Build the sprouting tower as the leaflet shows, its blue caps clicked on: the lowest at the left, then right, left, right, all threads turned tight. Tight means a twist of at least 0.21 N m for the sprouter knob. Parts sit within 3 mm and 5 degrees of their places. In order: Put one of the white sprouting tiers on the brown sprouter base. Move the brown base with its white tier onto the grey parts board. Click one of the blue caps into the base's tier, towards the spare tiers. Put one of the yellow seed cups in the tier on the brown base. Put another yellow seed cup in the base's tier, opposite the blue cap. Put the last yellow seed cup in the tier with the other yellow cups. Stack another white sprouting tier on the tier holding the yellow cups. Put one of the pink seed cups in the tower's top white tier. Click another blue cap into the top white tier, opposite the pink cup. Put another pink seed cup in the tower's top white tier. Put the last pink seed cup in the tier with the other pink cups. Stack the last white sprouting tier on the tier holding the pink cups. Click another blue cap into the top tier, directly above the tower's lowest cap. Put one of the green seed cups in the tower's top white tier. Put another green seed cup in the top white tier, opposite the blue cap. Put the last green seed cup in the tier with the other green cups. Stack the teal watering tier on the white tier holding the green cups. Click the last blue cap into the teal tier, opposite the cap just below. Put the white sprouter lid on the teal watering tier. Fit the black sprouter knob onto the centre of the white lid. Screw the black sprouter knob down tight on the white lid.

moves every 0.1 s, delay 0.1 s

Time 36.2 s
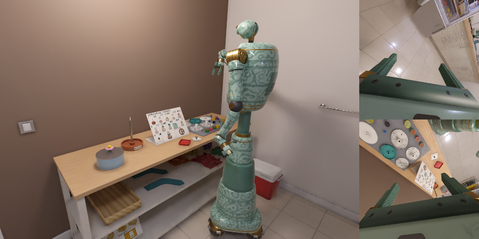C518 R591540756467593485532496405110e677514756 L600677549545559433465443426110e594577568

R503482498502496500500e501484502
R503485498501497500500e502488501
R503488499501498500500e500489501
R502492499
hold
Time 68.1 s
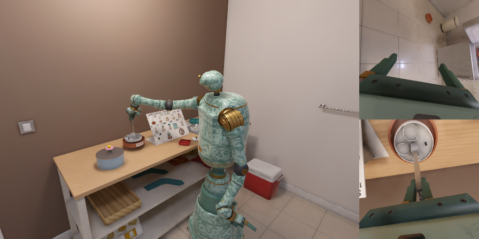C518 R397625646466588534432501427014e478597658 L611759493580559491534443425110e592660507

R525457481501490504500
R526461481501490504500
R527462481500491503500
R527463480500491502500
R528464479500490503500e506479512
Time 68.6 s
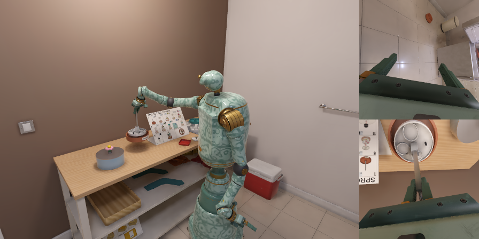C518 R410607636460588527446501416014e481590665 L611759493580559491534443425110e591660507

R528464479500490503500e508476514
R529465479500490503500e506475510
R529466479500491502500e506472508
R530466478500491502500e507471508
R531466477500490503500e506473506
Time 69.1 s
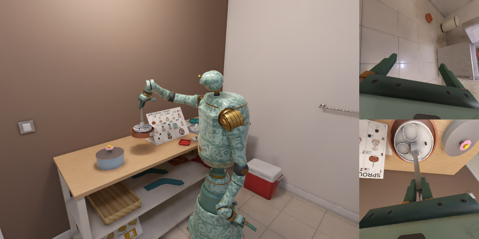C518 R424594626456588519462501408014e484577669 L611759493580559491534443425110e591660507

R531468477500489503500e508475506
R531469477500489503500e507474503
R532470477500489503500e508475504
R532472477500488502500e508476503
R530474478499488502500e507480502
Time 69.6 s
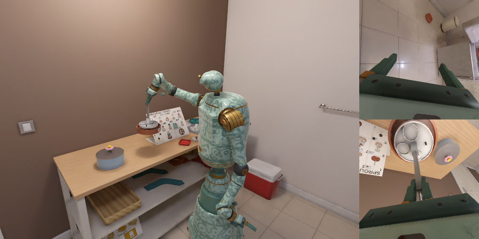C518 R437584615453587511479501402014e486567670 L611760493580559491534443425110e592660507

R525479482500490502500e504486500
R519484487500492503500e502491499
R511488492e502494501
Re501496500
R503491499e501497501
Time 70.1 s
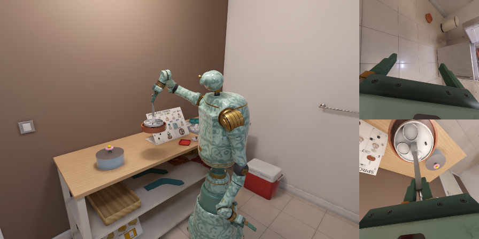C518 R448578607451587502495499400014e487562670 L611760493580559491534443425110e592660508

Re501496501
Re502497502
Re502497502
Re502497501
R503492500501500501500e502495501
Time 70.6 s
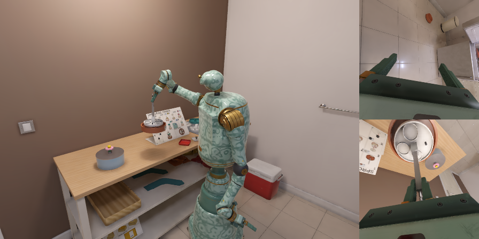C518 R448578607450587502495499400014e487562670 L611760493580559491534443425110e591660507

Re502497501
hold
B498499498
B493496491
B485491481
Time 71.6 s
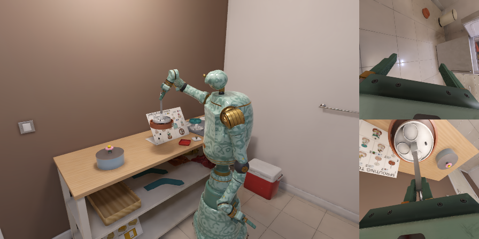C518 R468578635452587510482501402014e520561694 L614760499578559480523443421110e597660517

B457477447
B458478448
B461479451
R502491496500500502500 B465481457
B471484464
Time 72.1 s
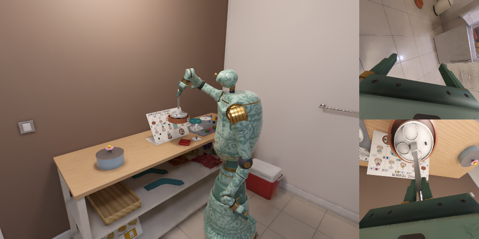C518 R502578669455587519463501407014e563561716 L620760508573559466508443418110e607660528

B478488473
R501493497 B487493483
B494496492
B499495494
B500488489
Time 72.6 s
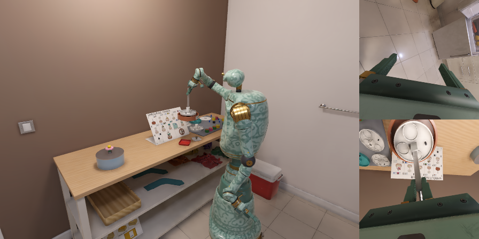C518 R517578679456587522457501410014e577561721 L623760510570559461502443418110e610660531

B500479479
B499471470
B498464463
B498459458
B498455454
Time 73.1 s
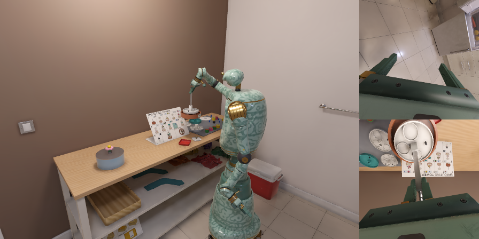C518 R529578703458587526448500415014e596562741 L618760524566559454494443418110e607660548

B497452451
B497451450
B497452451
B497455454
B498460459
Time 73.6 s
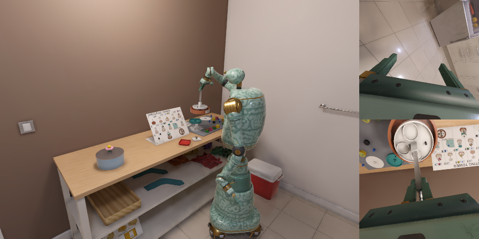C518 R557578741464587533433501425014e630561766 L612759549556559443479443421110e606660575

B498465464
B499472472
B499480480
B500489488
hold
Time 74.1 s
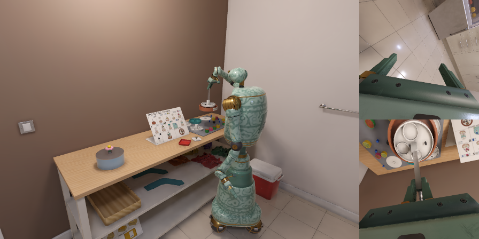C518 R577578761468587537426501433014e648561776 L611759564550559437471443423110e607660588

hold
hold
hold
hold
R503497504
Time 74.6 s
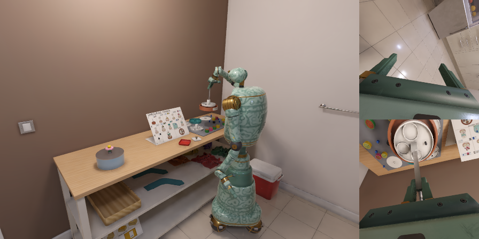C518 R577578761466587536426499433014e650562777 L611760565550559437471443423110e607660589

R503502509
R504511515
R505518518501501499500
R505524518
R504526516
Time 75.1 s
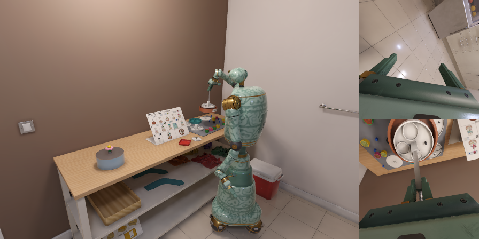C518 R578585768465586537426499433014e653570779 L611760565550559437471443423110e607660589

R504527514
R505527514e510526502
R505527513e509525501
R505528513e512519500
R504526511e511514499
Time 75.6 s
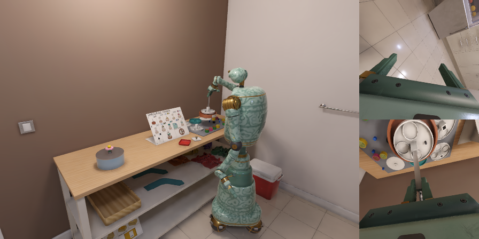C518 R579603778466586537425499433014e660585781 L611760565550559437471443423110e607660589

R504523509e510511499
R504518505e507507499
R503512503e504505499
R503502499500501500500e503501500
R502495497e499498500
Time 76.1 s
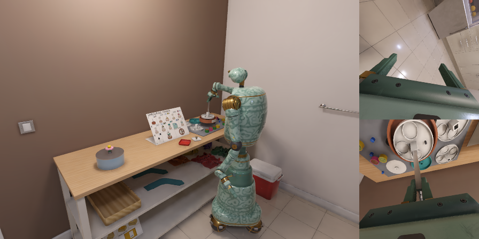C518 R580619784466586538425500434014e665592780 L611760565550559437471443423110e607659589

Re498497500
hold
R501492497
R500499497
R499506497
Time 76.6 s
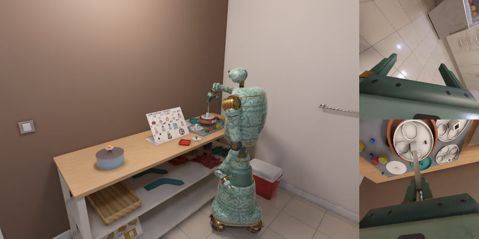C518 R579620784466586538425499434014e665593780 L611760565550559437471443423110e607659589

R500511497
R501511497
R503509497
R503506497
R503500497
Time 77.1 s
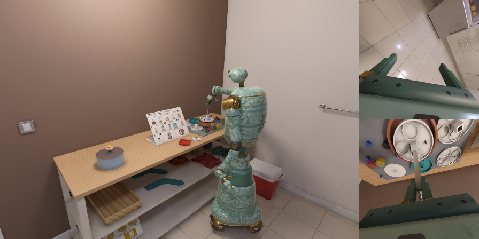C518 R578629784466586538425499434014e666597779 L611760565550559437471443423110e607659589

hold
hold
hold
hold
hold
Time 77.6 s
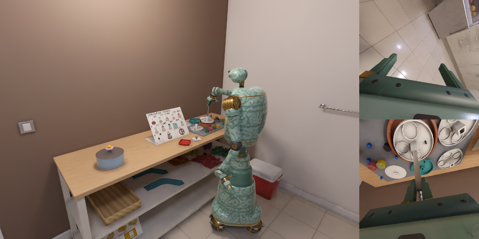C518 R579631784466586538425499434014e666597779 L611760565550559437471443423110e607659589

R502493497
R502495497
R501496497
R502497497
R503497497
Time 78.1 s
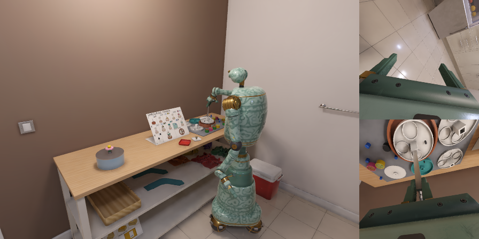C518 R578632784466586538425499434014e667598779 L611760565550559437471443423110e607659589

R502497497
R502498498
R501500498
R501502498
R501493498
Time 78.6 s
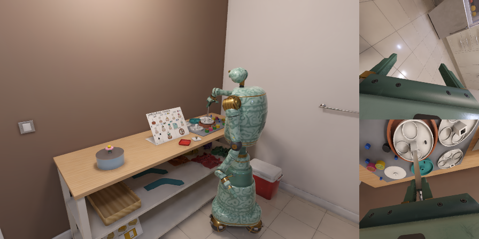C518 R579633784466586538425499434014e667598779 L611760565550559437471443423110e607659589

hold
hold
hold
hold
hold
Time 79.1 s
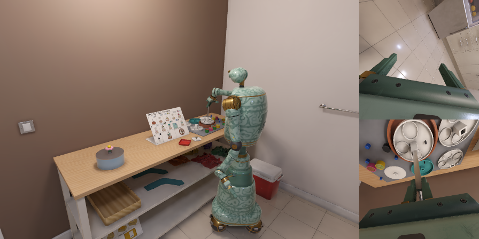C518 R579633784466586538425499434014e667598779 L611760565550559437471443423110e607659589

R501493497501500501500
R502493497
hold
hold
hold
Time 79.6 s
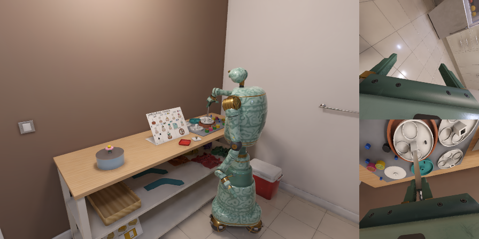C518 R579633784466586538425499434014e667598779 L611760565550559437471443423110e607659589

R502492497
hold
hold
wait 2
R501499498500500500526
hold
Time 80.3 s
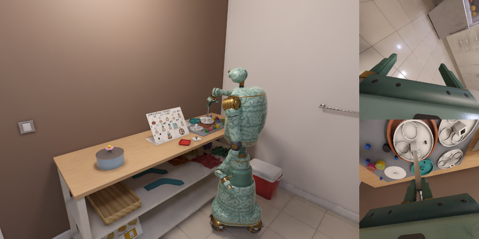C518 R579633784466586538425499434014e667598779 L611760565550559437471443423110e607659589

hold
hold
R501496500500500499500
R501484499500500498500
R502468497
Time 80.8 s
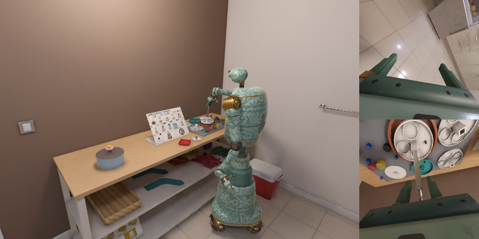C518 R579629783467586538425500434040e666596779 L611760565550559437471443423110e607659589

R504454496
R514460503498498498500
R529483516496496496500
R538511526494495494492
R538532527494495495500
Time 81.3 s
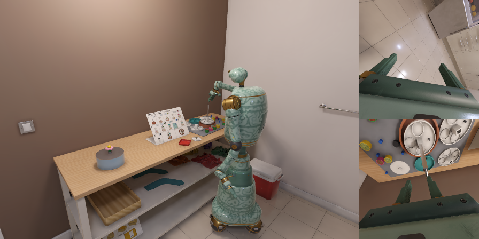C518 R590618788470590532428501431033e675589779 L611760564550559437471443423110e607659589

R534544524496495496500
R531548521497496496500
R529550520497496496500
R529553520496496496500
R528554519497497496500
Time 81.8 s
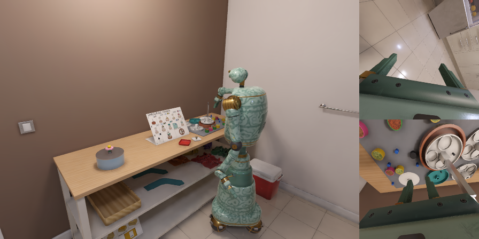C518 R606644800474594523434500425032e691588774 L611760564550559437471443423110e607659589

R527554518497497496500
R525553516497496496500
R522550514497497497500
R518542512498497497500
R514530509499498498500
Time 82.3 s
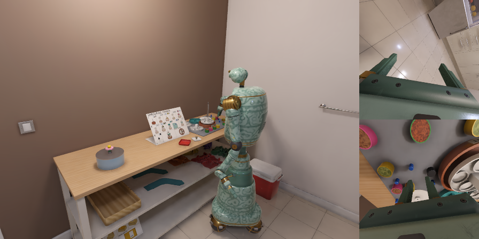C518 R618669808479596517438500422032e692590773 L611760564550559437471443423110e607659589

R508518504499499499500
R503507501
hold
hold
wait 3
R499499500
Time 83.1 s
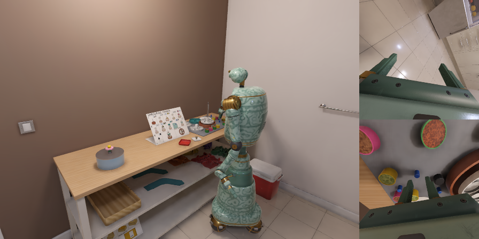C518 R621675810480597516439500421032e691593773 L611760564550559437471443423110e607659589

hold
hold
hold
R500510502
R501521505
R501525504
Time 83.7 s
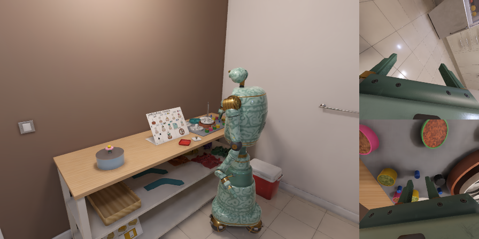C518 R620680811480597516439500421032e690595774 L611760564550559437471443423110e607659589

R500521502
R500512500
hold
R500500500
hold
hold
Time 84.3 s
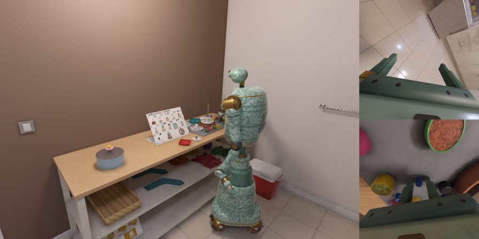C518 R620686812480597516439500421032e688598774 L611760564550559437471443423110e607659589

hold
R501499499500500500468
hold
hold
hold
R499495499
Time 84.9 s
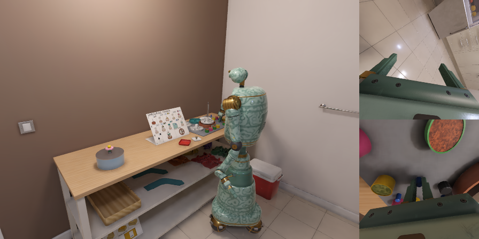C518 R621686811480597516439500421015e688598774 L611760564550559437471443423110e607659589

R498487497500502500500
R495481491500505500500
R491480483500508500500
R487481476500510500500
R483480472500512500500
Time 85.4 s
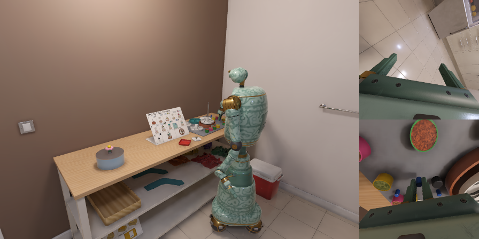C518 R617677805482597518431500428015e690595774 L611760564550559437471443423110e607659589

R480479468500513500500
R478479466500513500500
R476480466500513500500
R475481466500513500500e478508506
R473483466500513500500
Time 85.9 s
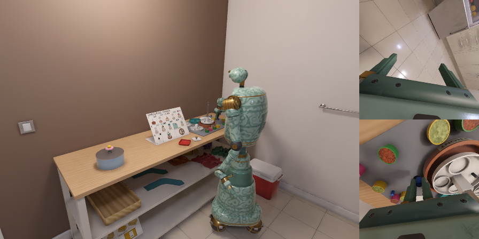C518 R605666787486597522416501446015e683598776 L611760564550559437471443423110e607659589

R471484466499514500500
R469486468499515500500
R467489472500516500500
R464493477500519500500
R462498484500522500500
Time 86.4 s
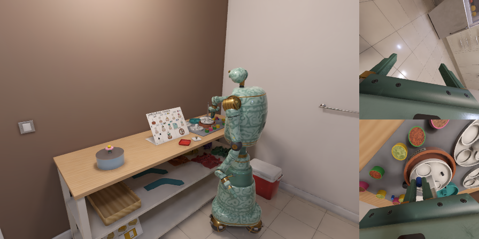C518 R590660773492597524405501468015e667604778 L611760564550559437471443423110e607660589

R462503493500523500500
R466509504500522501500
R474511511500520501500
R482511514501516501500
R489507511501510501500
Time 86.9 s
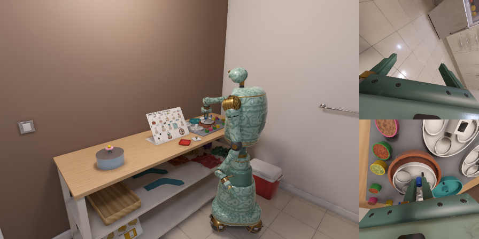C518 R572664773503597525400501509015e641609774 L611760564550559437471443423110e607660589

R496503505
R500501502500501500500
hold
hold
R500502499510500499500
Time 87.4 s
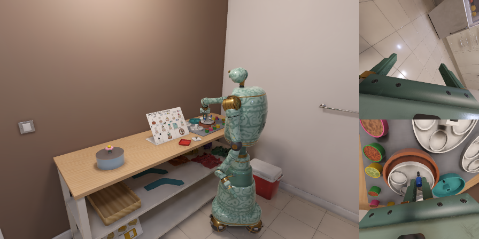C518 R571665775504597525401501513015e640609774 L611760564550559437471443423110e607660589

R500504497519500498500
R500507496521499498500
R500510497518499498500
R501513498511500498500
R500513499
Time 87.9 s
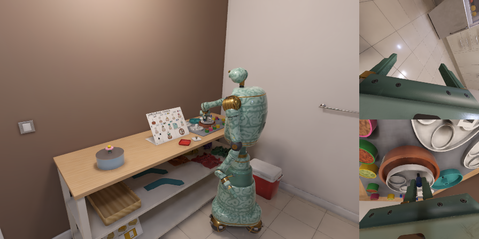C518 R571670774507585553401501513015e633612770 L611760564550559437471443423110e607660589

R501511500
R501513499
R501515500
R501512502
R501514502
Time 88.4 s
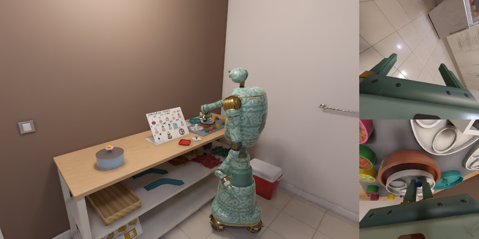C518 R571672773508583555401500513015e633614769 L611760564550560437471443423110e607659589

R501514502
R502514502
hold
hold
hold
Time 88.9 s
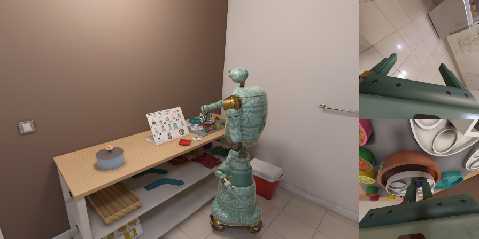C518 R571673773507583555401500513015e633614769 L611760564550560437471443423110e607660589

R502515502
R502516502
R502517503
hold
hold
